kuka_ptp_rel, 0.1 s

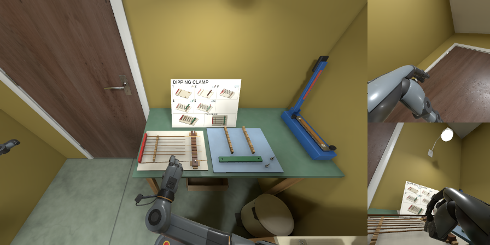R joints 3 9 -72 86 -87 -88 127, 435 57 89, 85 4 -53, 48 -49 73, 0, tips 17 39 106, 24 51 108, 6 45 66, -13 42 58. L joints -63 18 43 139 -103 -12 -121, 340 484 393, 99 -10 10, -8 -97 -24, 96, tips 17 13 122, 29 -106 123, 6 -107 125, -18 -107 121. Torso joints 711. Base. Head 0 46. Camera 156 0 648, 69 0 -73, 0 -100 0

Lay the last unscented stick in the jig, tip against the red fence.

R: PTP_REL {A1 -0.23, A2 -0.25, A3 0.40, A4 0.52, A5 1.18, A6 0.65, A7 -1.17}
